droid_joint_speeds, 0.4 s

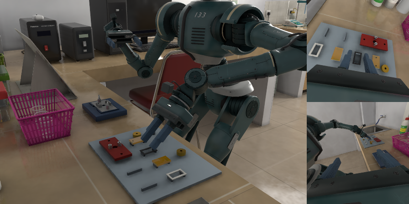R joints 11 28 16 130 -71 89 -36, 337 -153 215, 12 97 -20, 99 -12 3, 110. L joints 80 75 -97 111 -140 42 60, 539 363 47, 73 -1 -68, -1 -100 0, 36. Torso joints 318. Base. Camera 890 946 421, -49 -79 -36, -85 53 -1

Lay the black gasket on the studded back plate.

[0.01, 0.00, 0.00, 0.00, 0.00, 0.00, 0.01, 0.00, -0.02, -0.05, -0.08, -0.04, -0.12, -0.05, 0.12, 0.67, -0.003, 0.000, 0.000, 0.000]
